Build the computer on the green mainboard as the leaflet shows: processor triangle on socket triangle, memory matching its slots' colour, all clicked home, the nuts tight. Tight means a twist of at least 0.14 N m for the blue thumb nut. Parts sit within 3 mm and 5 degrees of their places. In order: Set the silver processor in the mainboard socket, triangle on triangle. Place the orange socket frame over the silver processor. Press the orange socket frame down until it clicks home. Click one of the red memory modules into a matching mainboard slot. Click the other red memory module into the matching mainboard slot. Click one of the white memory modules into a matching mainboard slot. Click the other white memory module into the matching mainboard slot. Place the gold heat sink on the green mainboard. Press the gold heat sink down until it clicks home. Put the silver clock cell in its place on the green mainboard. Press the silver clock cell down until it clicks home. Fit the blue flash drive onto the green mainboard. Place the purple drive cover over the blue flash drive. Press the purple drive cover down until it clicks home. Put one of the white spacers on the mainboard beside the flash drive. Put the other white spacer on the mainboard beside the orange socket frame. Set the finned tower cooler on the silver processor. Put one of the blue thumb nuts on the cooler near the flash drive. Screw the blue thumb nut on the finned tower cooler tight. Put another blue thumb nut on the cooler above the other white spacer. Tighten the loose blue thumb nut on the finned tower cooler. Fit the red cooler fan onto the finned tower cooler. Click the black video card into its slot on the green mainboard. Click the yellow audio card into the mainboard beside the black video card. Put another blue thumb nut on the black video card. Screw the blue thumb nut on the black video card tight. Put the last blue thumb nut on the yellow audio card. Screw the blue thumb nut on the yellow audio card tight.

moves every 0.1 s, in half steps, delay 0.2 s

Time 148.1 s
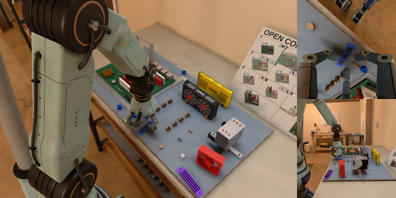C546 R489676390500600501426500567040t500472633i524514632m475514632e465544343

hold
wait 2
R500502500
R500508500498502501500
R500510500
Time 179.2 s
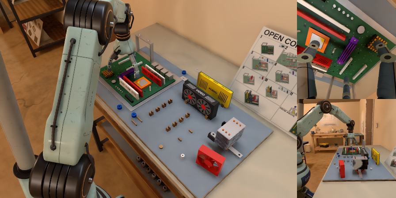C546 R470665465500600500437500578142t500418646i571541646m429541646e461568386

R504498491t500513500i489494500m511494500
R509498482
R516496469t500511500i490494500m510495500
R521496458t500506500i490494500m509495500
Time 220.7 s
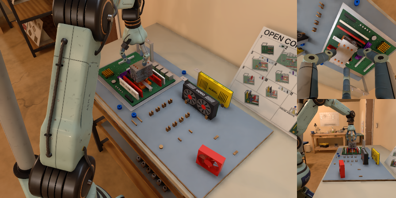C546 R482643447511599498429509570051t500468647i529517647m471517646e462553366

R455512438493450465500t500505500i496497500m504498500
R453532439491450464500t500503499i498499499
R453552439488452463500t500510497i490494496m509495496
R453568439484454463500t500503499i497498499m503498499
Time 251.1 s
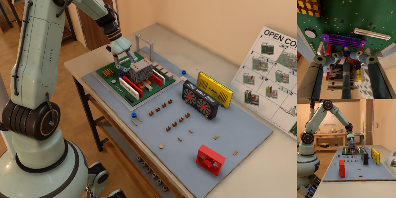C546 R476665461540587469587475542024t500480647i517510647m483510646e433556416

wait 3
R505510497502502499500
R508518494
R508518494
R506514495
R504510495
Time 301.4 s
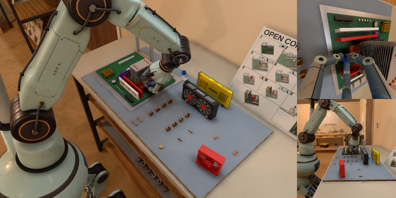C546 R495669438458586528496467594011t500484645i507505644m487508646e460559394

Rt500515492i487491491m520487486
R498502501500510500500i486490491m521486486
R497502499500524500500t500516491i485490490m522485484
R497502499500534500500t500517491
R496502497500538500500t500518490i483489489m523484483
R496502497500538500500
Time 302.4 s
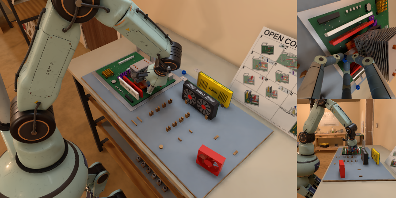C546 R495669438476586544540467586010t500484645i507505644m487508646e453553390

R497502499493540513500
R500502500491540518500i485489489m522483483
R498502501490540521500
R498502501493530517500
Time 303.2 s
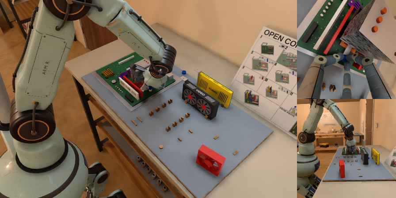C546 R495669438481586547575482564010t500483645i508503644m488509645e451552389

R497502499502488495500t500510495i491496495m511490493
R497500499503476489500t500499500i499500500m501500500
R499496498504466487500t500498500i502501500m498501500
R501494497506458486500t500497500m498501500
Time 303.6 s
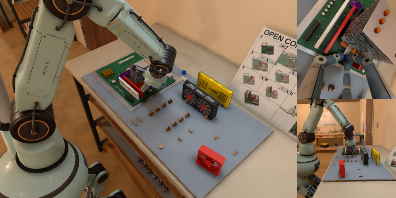C546 R495669437480586546568478570011t500483645i508504645m488509646e451552389

R503492496508446485500
R505490497507436487500t500501500
R505496502504430494500i505503501m499500500
R505502506501434497500t500500501i506504501m498500500
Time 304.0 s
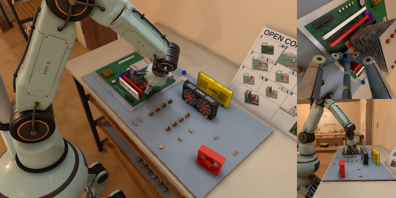C546 R496667437472586542533468589015t500481645i510504644m486510646e453553390

R501508506500452500500i506504502
R496510506500470500500
R496508505500486500500t500499500i502502501m498500500
R496506502t500499500
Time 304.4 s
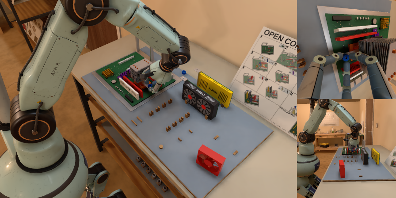C546 R495668437459587529498467595021t500481646i516508646m484510646e459558394

R498504501i501501500
R500502500
hold
hold
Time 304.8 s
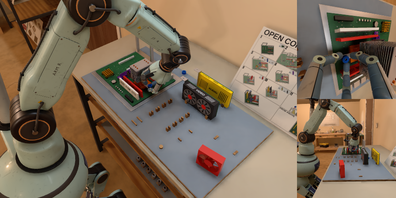C546 R495669438459587528496467594023t500480646i517510646m483510646e460559394

Rt500504500i496498500m503498500
hold
Rt500504500i496498500m503498500
Rt500499500i496498500m499500500
Rt500499500i496498500
Ri496498500
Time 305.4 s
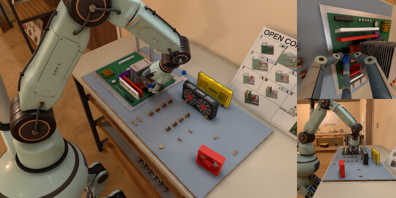C546 R495669438459587528496467594018t500481647i512507647m483509647e460559394

Rt500504498i496498498m504498498
Rt500512495i487493492m514492493
Rt500519491i479488485m522488487
Rt500515493i483490489m518490490
Ri489492493
Rm517489490
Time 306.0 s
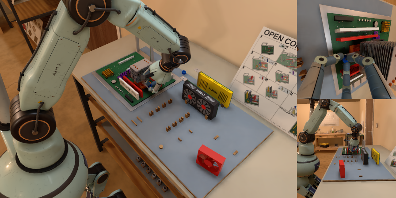C546 R495669438459586528496467594011t500484646i507505644m486508646e460559394

Rt500515492i487491492m518488488
Rt500516492i487490491m519487488
Rt500517491i486490490m520487486
R498502501500502500500t500518490i485489489m521486485
R498502501500516500500t500519490i484489489m522486485
R497502499500530500500
R497502499500536500500
R497502499500538500500
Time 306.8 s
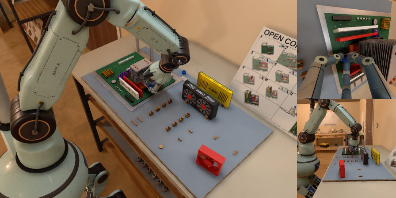C546 R495669437463586534510467594010t500484646i508504644m487508645e458557393

R497502499500540500500t500519489i482490487m521486484
R497502499499538498500
R498504501499538498500
R498504501500538500500m521484484
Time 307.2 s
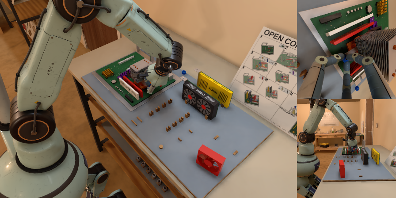C546 R495669437474587543537468587010t500485645i509503644m487508645e454554390

R498504501496538509500
R499502503493540517500t500517490i481492487m520484484
R499502503492540520500
R501504502492538520500i480494488m519483485
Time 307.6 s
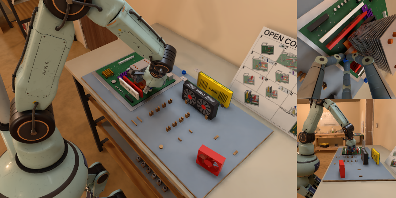C546 R495669437481586547563475573010t500485645i509502644m488509645e451552389

R498502501493524513500
R498502501i479495488m518481485
hold
hold
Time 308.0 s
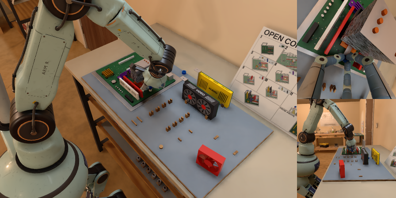C546 R495669437481587546575482564009t500486645i509502645m489510645e451551389

R500502500502488495500t500509496i489497495m510490494
R500500500503476489500t500499500i500499500m501500500
R502496499506466486500t500498500i502501500m498501500
R503494496508458485500t500498500i503501500
R504492495506448486500m499501499
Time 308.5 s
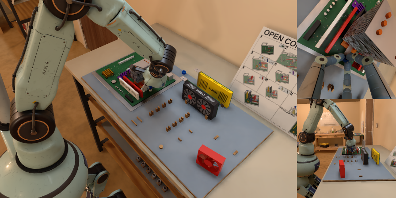C546 R495669437480587546565477572012t500484645i509502645m488510646e451552389

R506490499507436487500
R506496504505432493500i504504500m499500500
R503504505501434497500t500499501i505505501m498499501
R499508507500452500500t500498501i504505502m497499502
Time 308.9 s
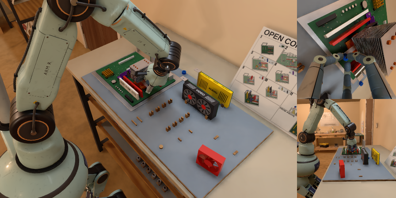C546 R496667437467586538521467592016t500483645i512504645m486511645e455555391

R498510505500472500500t500498501
R497508504500486500500i502502501
R496506502t500499500m499500500
Ri501501500
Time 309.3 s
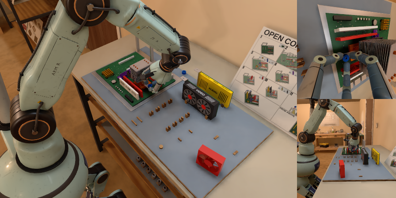C546 R495669438459587529497467594022t500481646i516509647m483510647e460559394

hold
hold
Rt500504500i495498500m504497500
hold
Rt500504500
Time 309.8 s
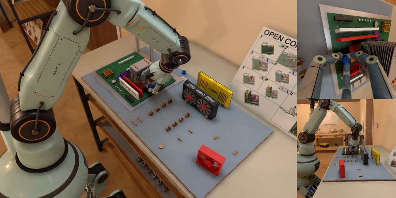C546 R495669438459586529496467594022t500481646i517509647m483510647e460559394

Rt500499500i495497500m500500499
Rt500499500i495497500
Ri495497500
Rt500505498i495497496m507496497
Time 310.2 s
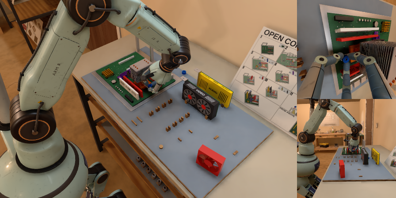C546 R495669438459587529496467594017t500482647i511506648m484509646e459559394

Rt500513494i486492490m516491492
Rt500520490i477487482m524486485
Rt500518491i480488486m522487486
Ri484491490m521487487
Rt500518490i484490489m521487486
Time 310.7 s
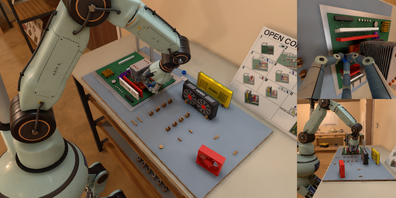C546 R495669438459586528496467594010t500484646i507505644m487508646e459559394

Rt500519490i483489488m522486485
Rt500520489i482489488m523485484
hold
R498504501500502500500
R498504501500516500500
R497504499500530500500
R497504499500538500500
R496504500500540500500m521483483
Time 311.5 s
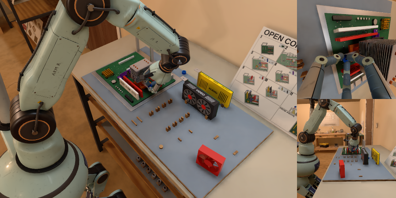C546 R495669437463586534510467594010t500484646i509504645m489509646e458557393

R496504500500538500500
R497504499500538500500
R497504499499540498500
R496504502500540500500i481492488m520481483
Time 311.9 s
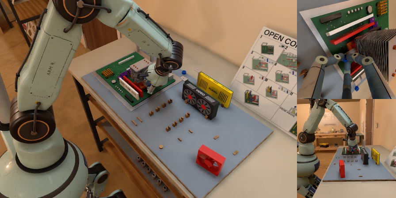C546 R495669437472586542533468588010t500485645i509503645m489509646e454554390

R498504501496540509500
R499504503492540515500
R499504503492540520500
R498504501492538520500i480494489m519480483
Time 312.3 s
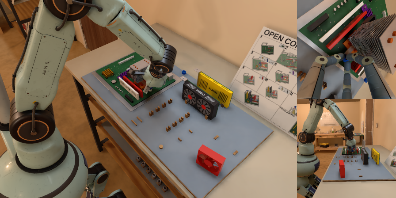C546 R495669437481587546563475574009t500485646i509502645m489509645e451552389

R499504503493524513500
Rt500519489i479495488m517478483
hold
Ri479496489m517477483
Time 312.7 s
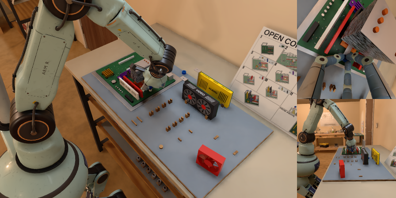C546 R495669437481587546574482565009t500485646i509502645m490510645e451552389

R496504502500500500500t500515492i484497492m516484487
R498502501502490495500t500505498i494499498m505493497
R498500501503478489500t500499500i501500500m499500500
R500498500506468486500t500497500i503501500m497501500
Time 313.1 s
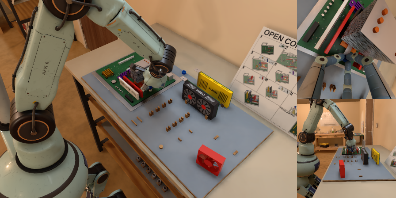C546 R495669437481587546570479569010t500484646i509502645m490510646e451552389

R501494497506460486500t500497500i504501500
R503492496506446486500i503501500m499501499
R506492499507436487500t500501500
R506496504505432493500t500500501i504504501m498500501
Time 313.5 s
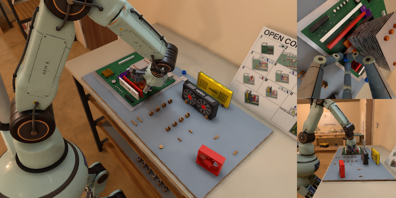C546 R495667437474587543539469587016t500481646i512503645m488512645e452552389

R505502504502434499500t500499500i504505501m497499501
R501508506500452500500t500498500i504505501m496498501
R498510505500470500500
R496508505500486500500i501502501
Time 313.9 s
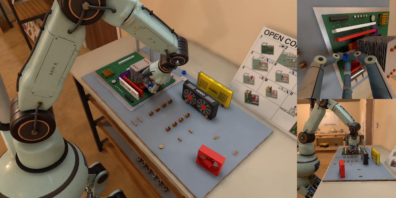C546 R496668437461587531502467594021t500481646i516508646m485511646e458558393

R496506502
R498504501
hold
hold
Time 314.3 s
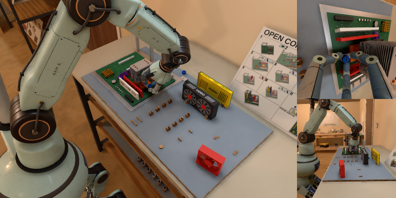C546 R495669438459587529496467594023t500480646i517510647m483510646e460559394

Rt500500501
Rt500504501i495497500m503498501
hold
Rt500506499i495497499m504498500
Rt500502499i494497499m501499499
Rt500501499
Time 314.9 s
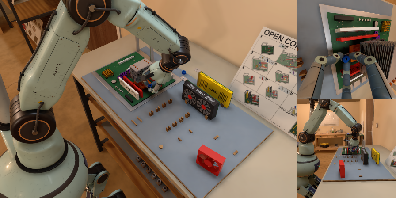C546 R495669438459587529496467594016t500483647i512507647m485509647e459559394

Rt500506498i495497498m506496497
Rt500514494i487492492m516491492
Rt500521489i478488484m524486485
Rt500522488i477487482m525485482
Ri482489487m524485483
Rm524484483
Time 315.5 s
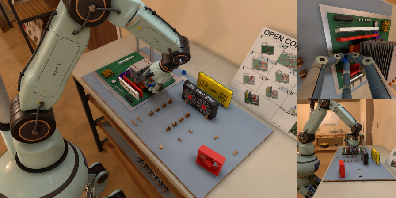C546 R495669438459587529496467594010t500484647i507505644m488509646e460559394

R498504501500500500500m523483483
hold
R498504501500502500500
R498504501500516500500
R497504499500530500500
R496502500500538500500m522482483
R496502500500538500500
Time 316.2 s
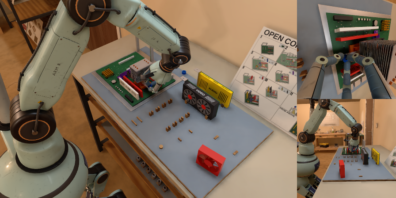C546 R495669438461587531504467594010t500484647i508504645m489509646e458557393

R496504500502538499500m521480482
R496504500502540499500
R496502502500540500500m521479482
R496504502498540501500
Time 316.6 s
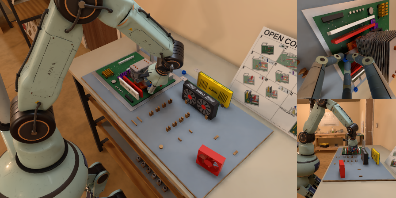C546 R495669437471586541530467590011t500485646i509503645m488510646e454554390

R498504501496540509500i480493487m521480482
R499504503493540517500
R499504503492540520500i478495487m521479482
R499504503491538518500
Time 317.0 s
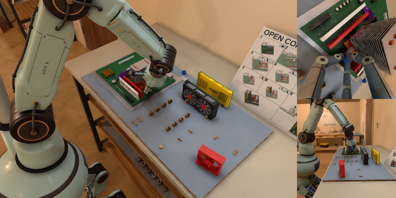C546 R495669437480586546560473576010t500486646i510501645m489509646e451552389

R499504503495524512500i477497487m519477482
hold
Ri477499488m517475483
hold
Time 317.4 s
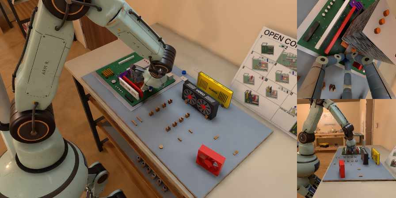C546 R495669437481586546574482565010t500486646i511500645m490510646e451552389

R499502503500500500500t500515492i483496491m516482487
R499502503502490495500t500505498i494500498m505493497
R499500503503476489500t500499500i501501500m499500500
R500496500504466487500t500497500i503502500m497501500
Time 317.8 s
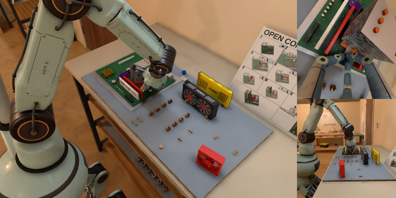C546 R495669437481586547573481565010t500486646i511500645m490510646e451552389

R502494499506460486500t500496500i504502500m497502500
R504492498508448485500
R505492497507436487500t500499500i504503501m499501500
R505496502504432494500i503505501m498499500
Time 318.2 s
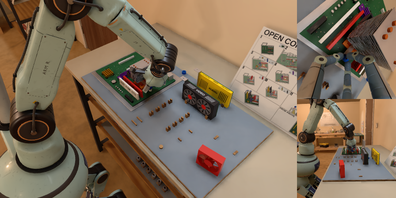C546 R495668437477587544550471582017t500482646i513502645m487512646e452552389

R505502504502434499500t500499500i503505501m497498500
R501508506500452500500i502505501
R498510505500472500500
R496508505500488500500m499500500
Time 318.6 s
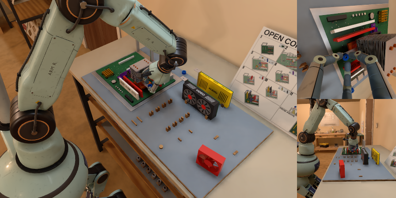C546 R496668437461587532505467594021t500481646i517507646m485511646e459558393

R496508502i500501500
R498504501500500500500
hold
R500500500
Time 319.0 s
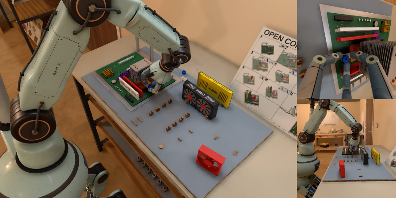C546 R495669438459587528496467594023t500480646i517510646m483511646e460559394

hold
Rt500505500i496498500m503497500
hold
Rt500505500i496498500m503497500
Rt500505500i496498500m499500500
Rt500500499i496498500
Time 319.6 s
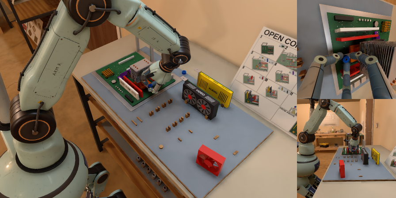C546 R495669438459587528496467594018t500483647i514508647m485509647e460559394

Rt500499500i496498500
Rt500505498i496498498m505497498
Rt500509497i494496496m508495496
Rm507496497
hold
Rt500507497
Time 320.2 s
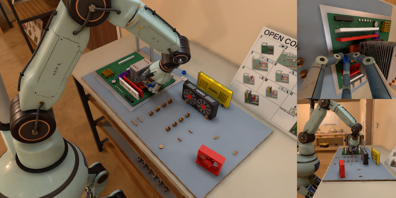C546 R495669437459587528496467594013t500485647i510506645m486509646e460559394

Ri496497498m506495497
hold
R499502503500502500500
R499502503500516500500
R498502501500530500500
R497502499500538500500
R498502501502538499500i496499498m504493497
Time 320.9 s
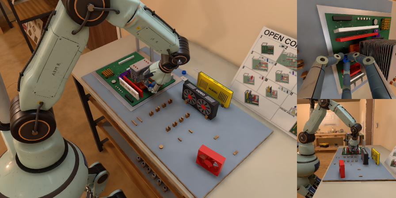C546 R495669437463587534510468594013t500485647i511505646m486509646e458557393

R496502502502538499500
R496502502500538500500
R496502502500540500500
R497502504499540503500
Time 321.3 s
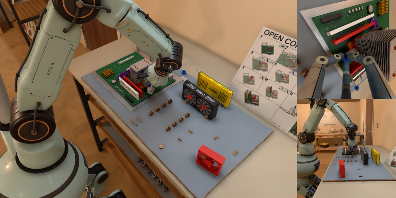C546 R495669437473587542533467589012t500485647i511504645m486506646e454554390

R497502504496538509500t500509497i495500499m506496497
R498504505493540517500t500510496i494500499m507495496
R500504504492540520500i493500498m508493495
R500504504492538520500t500511495i492500497m509491494
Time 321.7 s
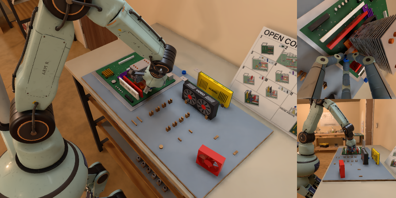C546 R495669437481587546560473576011t500486647i510503645m486508646e451552389

R500504504496526513500t500511494i490500496m509490494
R500502504498510505500t500512494i488500496m510488493
Rt500513494i487500495m510487493
Rt500513493i486500494m511486492
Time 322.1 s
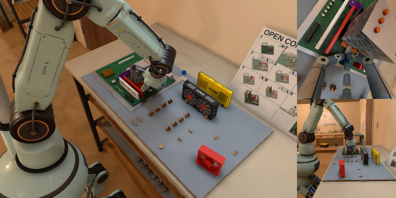C546 R495669437481586546574482564011t500486646i511502645m487509645e451552389

R500504504499498498500t500511495i490498496m510491494
R499502503502488495500t500504498i496500498m503496498
R499500503503478489500t500499500i501501500m499501500
R501496502506468486500t500497500i503501500m497501500
